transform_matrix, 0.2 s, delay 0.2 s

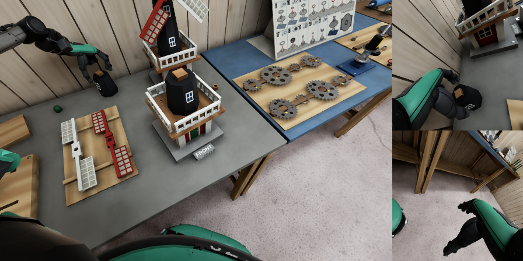R 115 -449 669, 1 1 -100, 100 0 1, 96, tips 15 -12 123, 21 106 124, 4 106 125, -13 107 122, -28 104 102. L 546 558 912, 0 0 -100, -97 24 0, 74, tips 15 -2 124, 24 -91 125, 7 -91 125, -10 -40 66, -22 -39 59. Base. Head 17 49. Camera 116 23 1313, 55 19 -81, 29 -96 -3
right matrix: -0.003 1.000 0.008 0.115 1.000 0.003 0.010 -0.449 0.010 0.008 -1.000 0.669; gripper: 0.096; thumb: 0.015 -0.012 0.123; index: 0.021 0.106 0.124; middle: 0.004 0.106 0.125; ring: -0.013 0.107 0.122; little: -0.028 0.104 0.102
left matrix: -0.238 -0.971 0.000 0.546 -0.971 0.238 0.000 0.558 0.000 0.000 -1.000 0.912; gripper: 0.074; thumb: 0.015 -0.002 0.124; index: 0.024 -0.091 0.125; middle: 0.007 -0.091 0.125; ring: -0.010 -0.040 0.066; little: -0.022 -0.039 0.059
base: 0.000 0.000 0.000
head: 0.300 0.852

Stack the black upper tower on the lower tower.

left matrix: -0.238 -0.971 0.001 0.547 -0.971 0.238 0.001 0.558 -0.001 -0.001 -1.000 0.904; ring: -0.010 -0.040 0.067
head: 0.298 0.850
